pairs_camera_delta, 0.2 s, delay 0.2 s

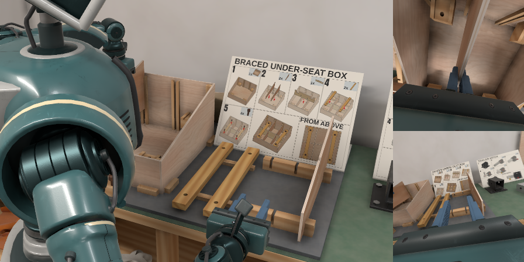R 116 147 930, 41 -40 82, 91 19 -36, 40. L -247 -115 1447, 1 88 48, 92 18 -36, 6. Base. Camera 723, 1 -90 -44

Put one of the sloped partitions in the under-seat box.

R: position x=+0 y=+0 z=+0 | L: position x=-1 y=+44 z=+22 rotation rx=+0.0 ry=+0.1 rz=-0.2 grip=-6 | base forward=+0 left=+0 turn_left=+0.0
